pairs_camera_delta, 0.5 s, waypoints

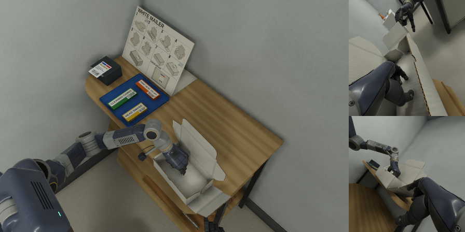R 119 420 1112, -10 -25 96, -7 -97 -25, 54, tips 15 -1 125, 15 93 126, 7 43 74, -10 40 66, -21 39 59. L 14 228 1266, 10 51 85, -75 -52 40, 17, tips 15 -25 123, 15 -71 124, 7 -43 72, -9 -40 65, -21 -39 59. Base. Camera 2019, 0 -60 -80

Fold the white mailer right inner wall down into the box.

R: position x=-8 y=-23 z=-6 rotation rx=-2.7 ry=-1.4 rz=-2.4 grip=+1 thumb thumb_x=+0 thumb_y=+0 thumb_z=+0 index index_x=+0 index_y=+2 index_z=+0 middle middle_x=+0 middle_y=+0 middle_z=+0 ring ring_x=+0 ring_y=+0 ring_z=+0 little little_x=+0 little_y=+0 little_z=+0 | L: position x=-1 y=+7 z=+13 rotation rx=+0.1 ry=-0.8 rz=+0.7 grip=+6 thumb thumb_x=+0 thumb_y=+5 thumb_z=+1 index index_x=+0 index_y=-2 index_z=+1 middle middle_x=+0 middle_y=+0 middle_z=+0 ring ring_x=+0 ring_y=+0 ring_z=+0 little little_x=+0 little_y=+0 little_z=+0 | base forward=+0 left=+0 turn_left=+0.0
